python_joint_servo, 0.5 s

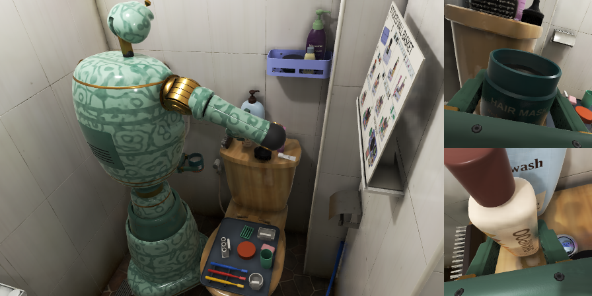R joints 40 66 -78 125 8 -53 -89, 443 -241 391, 74 22 -64, 29 -96 1, 48. L joints -7 -2 -17 61 137 -65 52, 287 -42 238, 46 -89 0, -89 -46 -1, 76. Torso joints 325. Base. Camera -608 -885 1228, 64 49 -60, 56 -83 -7
right.servo_j([0.703, 1.155, -1.364, 2.185, 0.143, -0.930, -1.555])
right.gripper.move(0.048)
left.servo_j([-0.127, -0.043, -0.300, 1.056, 2.398, -1.142, 0.916])
left.gripper.move(0.076)
torso.move(0.325)
base.move(0.000, 0.000, 0.000)

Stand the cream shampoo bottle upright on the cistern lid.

right.servo_j([0.680, 1.134, -1.367, 2.145, 0.097, -0.908, -1.540])
right.gripper.move(0.038)
left.gripper.move(0.066)
